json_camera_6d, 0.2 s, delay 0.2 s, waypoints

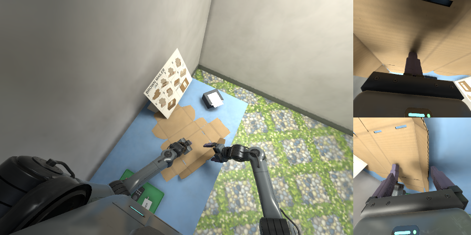R 210 222 857, -51 19 84, 49 87 10, 94. L 92 185 950, 45 1 89, -57 -76 29, 0. Base. Camera 1773, 0 -36 -93
{"right": {"position": [0.210, 0.222, 0.857], "rotation": [0.709, -0.461, 0.534, 0.488, 0.867, 0.101], "gripper": 0.094}, "left": {"position": [0.092, 0.185, 0.950], "rotation": [-0.684, 0.645, 0.340, -0.574, -0.764, 0.293], "gripper": 0.000}, "base": [0.000, 0.000, 0.000]}

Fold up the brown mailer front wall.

{"right": {"position": [0.236, 0.204, 0.835], "rotation": [0.775, -0.510, 0.373, 0.550, 0.835, 0.001], "gripper": 0.094}, "left": {"position": [0.087, 0.196, 0.963], "rotation": [-0.696, 0.643, 0.318, -0.573, -0.765, 0.294], "gripper": 0.000}, "base": [0.000, -0.001, 0.000]}
